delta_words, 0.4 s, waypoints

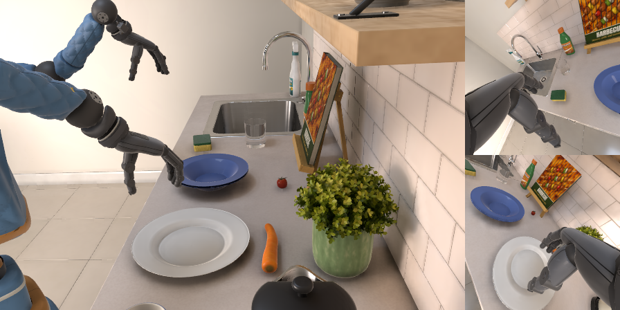R -194 386 784, 3 100 2, 90 -3 43, 74, tips 17 1 124, 28 91 125, 6 92 125, -17 92 121. L -280 247 1279, 0 100 0, -75 0 -66, 96, tips 17 13 122, 29 -106 123, 6 -107 125, -18 -107 121. Camera 558, -2 39 92, 100 6 0

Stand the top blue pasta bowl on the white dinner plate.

R right 32 down 27 away 8 cw 17 tipright 3 close 15t500512500i500493500m500495500r501494500 L right 1 down 1 away 1 tipaway 0
